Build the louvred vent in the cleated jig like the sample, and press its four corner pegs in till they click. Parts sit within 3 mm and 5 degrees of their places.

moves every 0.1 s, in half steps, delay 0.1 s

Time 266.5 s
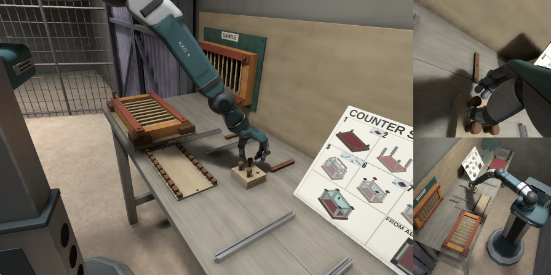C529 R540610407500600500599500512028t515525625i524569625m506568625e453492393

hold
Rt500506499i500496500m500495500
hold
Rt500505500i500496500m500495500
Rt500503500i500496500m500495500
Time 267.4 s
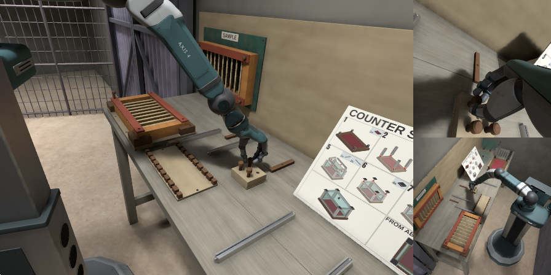C529 R540610407500600500599500512012t515533624i524561625m506559626e453492393

Rt500507498i499498499m500497498
Rt501516495i498495498m499494497
R500498500t502522492i498492497m499491496
R500482500
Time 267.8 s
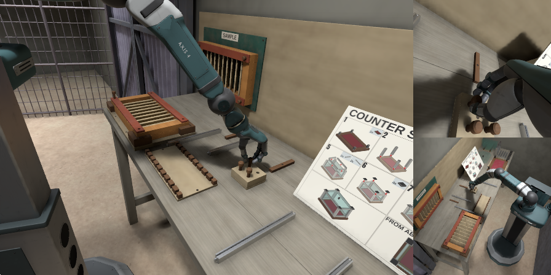C529 R540610407500600500599500512009t515535624i524561625m506557625e453492393

R500466500i498489496
R500452500i498488496m500492496
R498444503
R499430521500498500500
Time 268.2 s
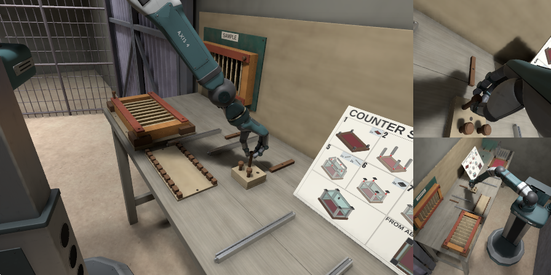C529 R540602407500600500599500512008t515536623i524561625m506556625e452487393

R496426543500494500500
R491442573500488500500
R484462595499484502500
R481474607499482502500
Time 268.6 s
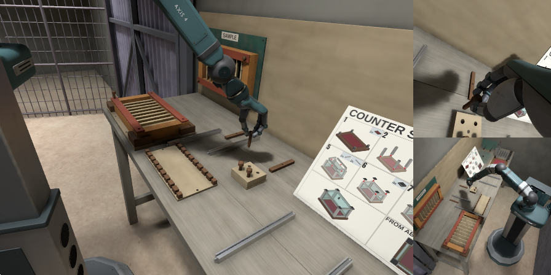C529 R539589418500600500598500518008t515536624i524561625m506556625e449476397

R479476610500482500500
R473480609500482500500
R468482608500482500500
R466486609500482500500
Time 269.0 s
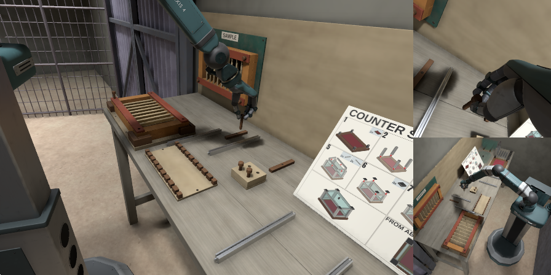C529 R534585440500600499595500531008t516536623i524561625m506556625e446473407

R461492608500482500500
R458496606500482500500
R455498604500482500500
R450498603500482500500
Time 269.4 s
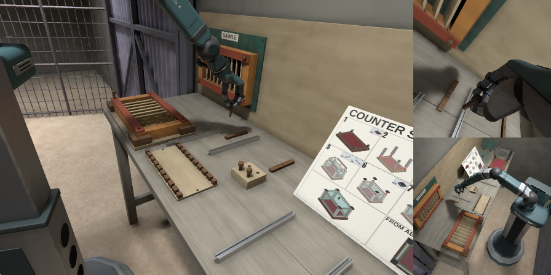C529 R526583462500600499590500544008t516536623i524561625m506556625e442472417

R447500601500482500500
R445500600500482500500
R442500598500482500500
R437500595500482500500
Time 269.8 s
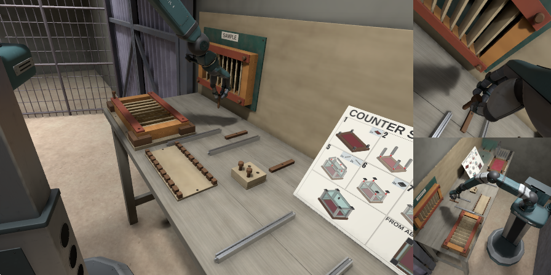C529 R515583483500600499583501556008t516536623i524561625m506556625e437473426

R432500594500482500500t501517494m500493497
R432498592500482500500
R430498590500482500500
R425498587500482500500
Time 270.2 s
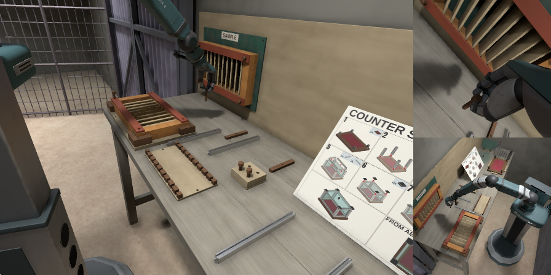C529 R501583503500600499575501566008t515536624i524561625m506556625e431474435

R423500583500482500500
R419498581500482500500
R418500580502482501500
R415500576502482501500
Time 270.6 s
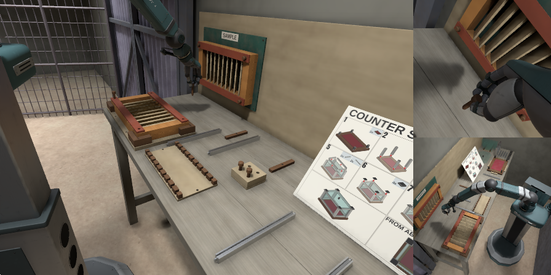C529 R485582520500600498565501576008t515536624i524561625m506556625e424475443

R412502574500482500500
R410504570500482500500
R407508566500482500500
R407512564500482500500
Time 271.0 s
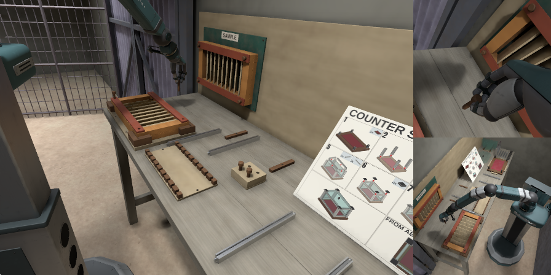C529 R467583535501600498555501584008t515536624i524561625m506556625e416477450

R404516560502484501500
R401520558502484501500
R403522554500482500500
R408522548500484500500
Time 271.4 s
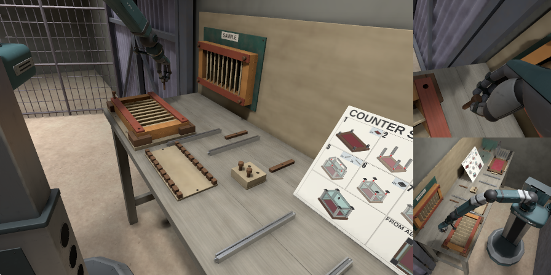C529 R447587547501600499544501590008t515536624i524561625m506556625e407480457

R415520540500486500500
R434514529500488500500
R454510520500492500500i497487495
R476506511
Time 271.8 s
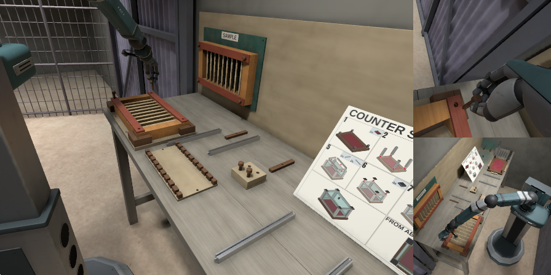C529 R432591555501600498535501594008t515536624i524561625m506556625e399484461

hold
hold
R498498499
hold
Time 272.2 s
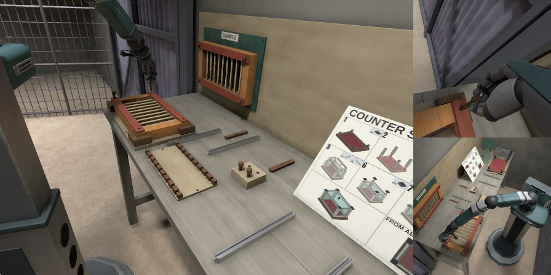C529 R430591555501600498534501594008t515535624i524561625m506556625e398485462

hold
hold
R502504501502502501500
R503506499503504502500
R503508499505506503500m500494497
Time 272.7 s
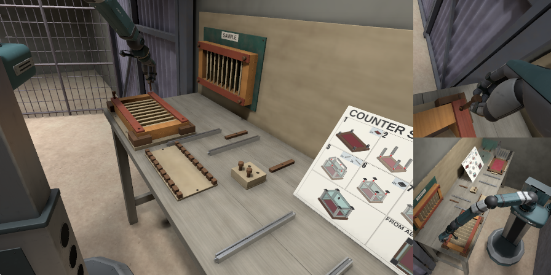C529 R430591556500600499535501594008t515535624i524561625m506556625e398485462

R503508499505506503500
R502508497503506502500
R503508499503506502500
R503510499
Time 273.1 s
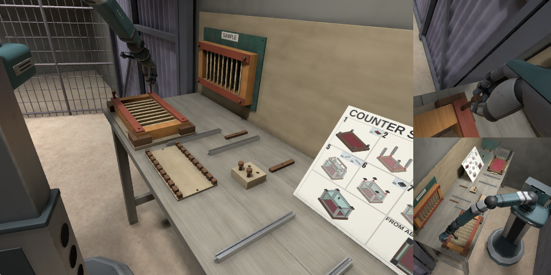C529 R430593555498600502539499592008t515535624i524560625m507556625e398486462

R500512500
R500512500
R501512498
R501510498
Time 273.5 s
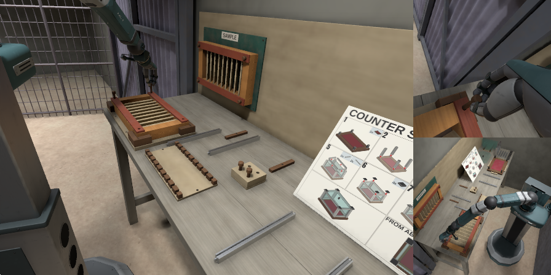C529 R430596555498600503540498592008t515535624i524560625m507556625e399488462

R498510499
R498512499
R500512500
R502512501
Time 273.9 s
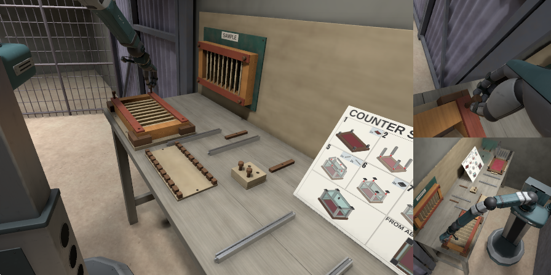C529 R430598555498600503540498592008t515535624i524560625m507556625e399490462

R500510500
Rt500518493m499495498
hold
hold
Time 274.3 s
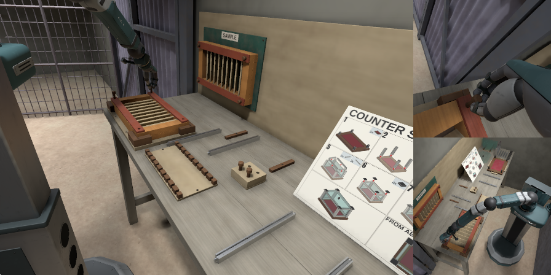C529 R430599555498600503540498592008t515535624i524560625m506556625e399491462

R500500500500500500500
hold
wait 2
Rt501512496i499491497m500496498
Rt500504499i500497499m500499499
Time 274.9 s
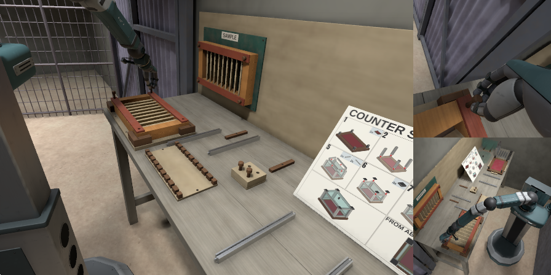C529 R430599555498600503540498592008t514536624i524560625m506556625e399491462

Rt500499500i500501500m500501500
Rt500497500i499504500m500503500
Rt500495500i500505500m500507500
Rt500491500i499508500m500512500
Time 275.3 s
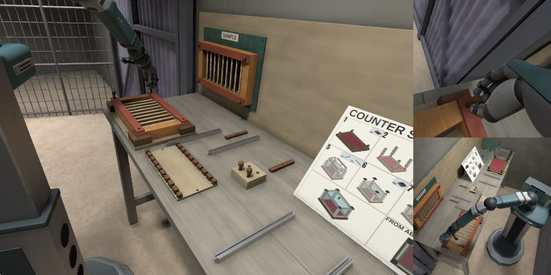C529 R430599555498600503540498592013t514533624i524564625m505559625e399491462

Rt501493500i500505500m501509500
Ri500502500
R500496500i500499500
R503480499
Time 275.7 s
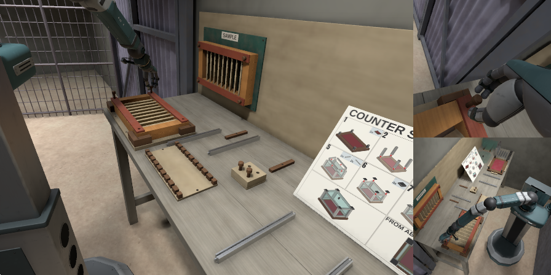C529 R430599555498600503540498592028t515526624i524569625m506569625e399491462

R513466494500502500500
R545470479500508500500t500500501
R576488463500514500500
R594498454500516500500
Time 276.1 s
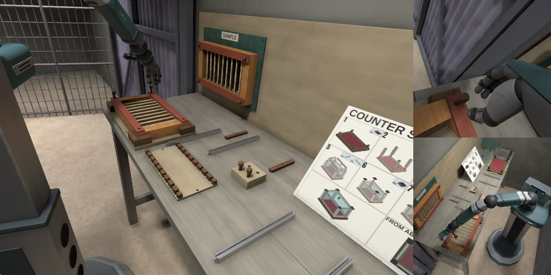C529 R436594552498600503543498590028t515525624i524568625m506569625e401486461

R598502447500516500500
R597500441498518499500
R598500437498518499500
R597502434498518499500
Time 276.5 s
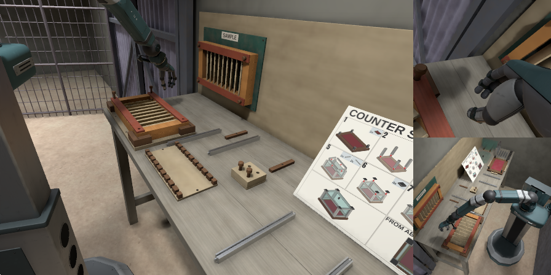C529 R456594541499600503554498584028t515525625i524568625m506569625e410485456

R594502432498518499500
R590502430498518499500
R588502426498518499500
R586502422498518499500
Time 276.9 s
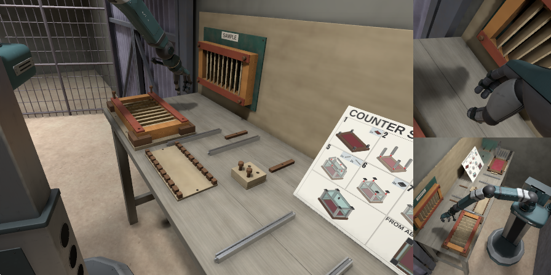C529 R476594527499600503564498576028t515525625i524568625m506569625e419484450

R584502418498516499500
R580502416498516499500
R577500414500518500500
R575500410500518500500
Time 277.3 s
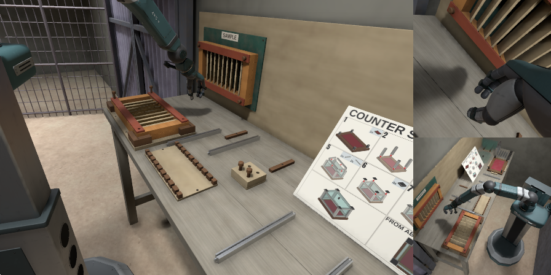C529 R493595510499600502573499568028t515525625i524568625m506569625e427483442

R573500409498518499500
R569502407498518499500
R566502405498518499500
R561502401498518499500
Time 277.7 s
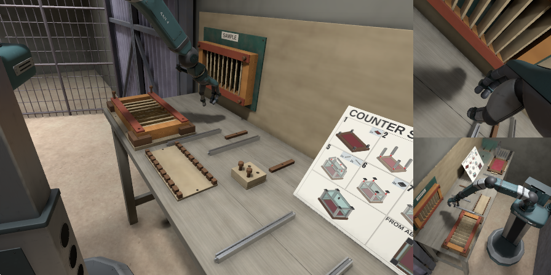C529 R508595491500600502582499557028t515525625i524568625m506569625e434482434

R558502399500518500500
R556502398500518500500
R553502396497518501500
R548500395497516501500
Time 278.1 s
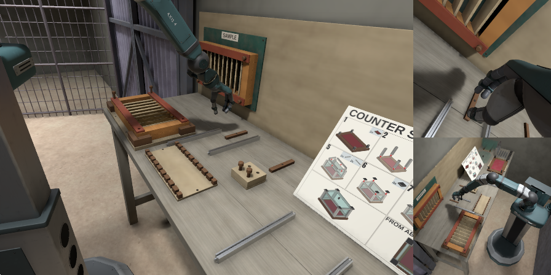C529 R519595470500600502589499546028t515525625i524568625m506569625e441481424

R545500393498518499500
R541500391500518500500
R537502391500518500500
R532502387500518500500
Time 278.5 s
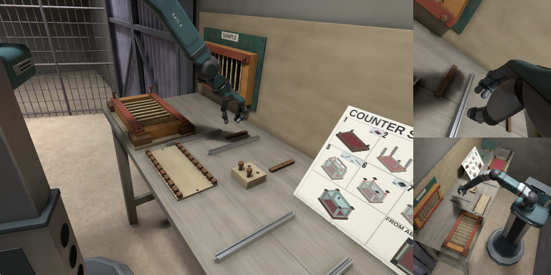C529 R529596448500600501594500534028t515525625i524568625m506569625e445480414

R528502387498518499500
R525502388498518499500
R521502385499518502500
R518502383499518502500
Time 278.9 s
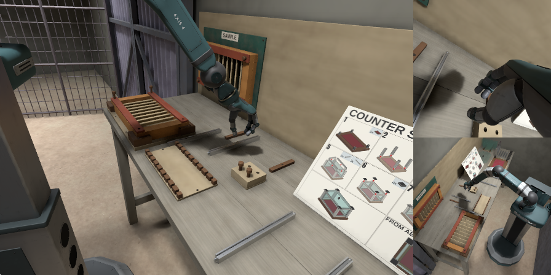C529 R534596425500600501598499521028t515525625i524568625m506569625e449479403

R514502385498518499500
R510500392498516499500
R505500403499514502500
R502500427499512502500
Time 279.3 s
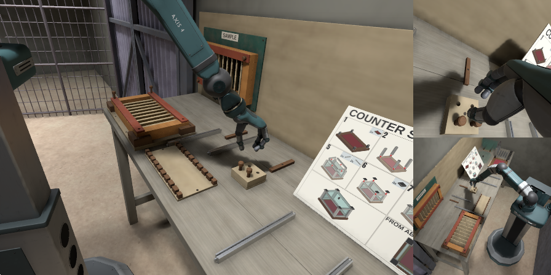C529 R537596402500600500600500509028t515525625i524568625m506569625e450478392

R500500452500508500500
R500500474
hold
hold
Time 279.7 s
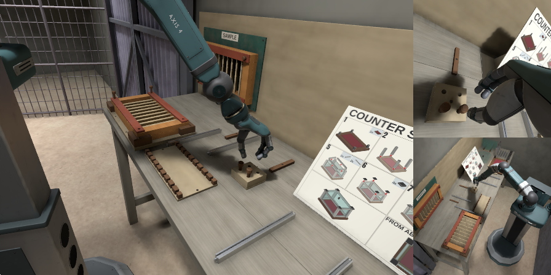C529 R537597394500600500600500504028t515525625i524568625m506569625e451477387

hold
R500520500
R499542497
R499554497
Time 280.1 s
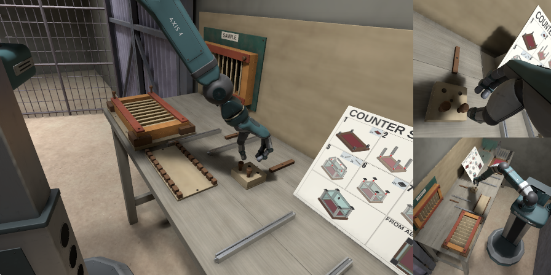C529 R537599393500600500600500504028t515525625i524568625m506569625e451479386

R501550498
R500540500
R498526499
R498512499
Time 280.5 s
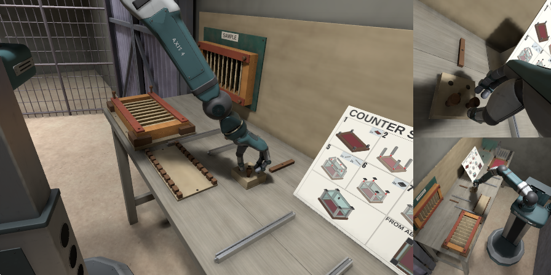C529 R537609393500600500600500504028t515525625i524568625m506569625e453487386

R500502500
hold
R499500502500500500500
R500500500t500506500i500495500m500496501
hold
Rt500506500i500495500m500495500
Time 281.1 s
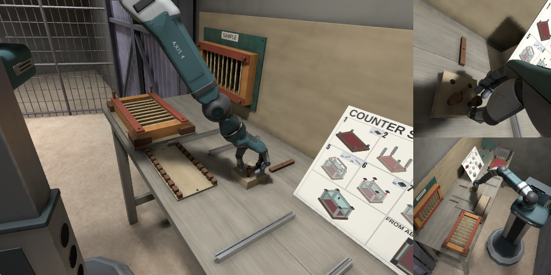C529 R537610393500600500600500504026t515526625i524567625m506568625e453489386

Rt500506500i500495500m500494500
Rt500505500i500495500m500494500
Rt500506500i500495500m500495500
Rt500500499i500500499m500494499
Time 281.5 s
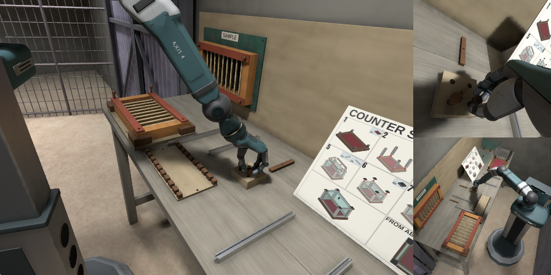C529 R537610393500600500600500504013t515533625i524561626m506561626e453489386

Rt501506498i499497499m500498499
Rt502515495i499493498m500495497
Rt502519494i499491498m499495497
R500498500t501517494m499494497
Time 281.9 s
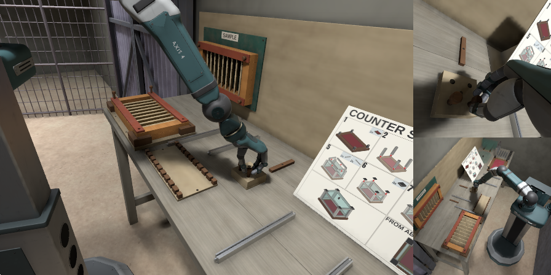C529 R537610393500600500600500504011t515534625i524560626m507559625e453489386

R500484500t501515495i498491497
R500466500
R500452500
R496446502
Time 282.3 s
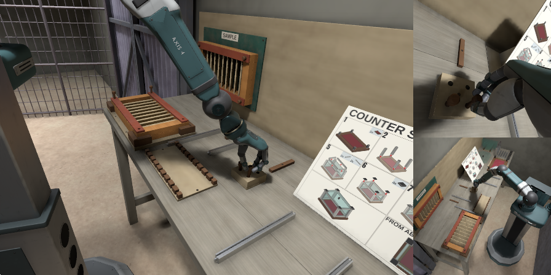C529 R537606393500600500600500504008t514536624i525561626m506558625e452486386

R490434512500498500500
R482424529500494500500
R463436550500490500500t503515495i498490496m500494497
R446454570499488502500
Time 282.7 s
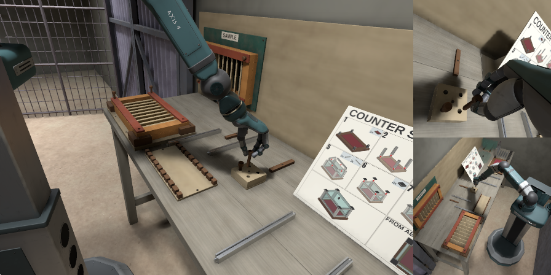C529 R535593396500600500600500506008t514536624i524560626m506558625e449473387

R435470579499484502500t504517494i497489496m500493497
R431474582500484500500t504520493i497488496m500492497
R426480578500484500500i497487496
R421486578501484503500t503520492
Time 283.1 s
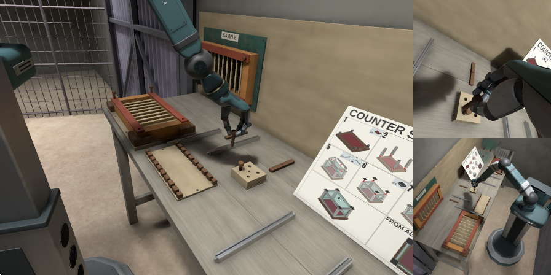C529 R522585411501600499599499516008t515536624i524561626m506558625e443461395

R418492576501484503500i497486495
R416494572500482500500
R413498568500482500500
R411500564499482502500
